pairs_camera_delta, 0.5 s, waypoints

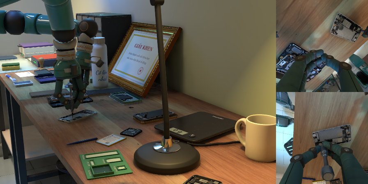R -218 39 1228, 4 97 25, 74 -19 65, 4, tips 0 -10 145, 12 9 146, -12 13 145. L -223 -1 1384, -18 98 1, -34 -5 -94, 0, tips 0 6 145, 12 -4 146, -12 -3 146. Base. Camera 391, -2 -97 -25

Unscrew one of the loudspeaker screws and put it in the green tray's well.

R: position x=+0 y=+4 z=+1 grip=-4 thumb thumb_x=+0 thumb_y=+14 thumb_z=-7 index index_x=+0 index_y=-5 index_z=-2 middle middle_x=+0 middle_y=-17 middle_z=-8 | L: position x=+0 y=+0 z=+0 thumb thumb_x=+0 thumb_y=-2 thumb_z=-1 index index_x=+0 index_y=+2 index_z=-1 middle middle_x=+0 middle_y=+2 middle_z=+0 | base forward=+0 left=+0 turn_left=+0.0
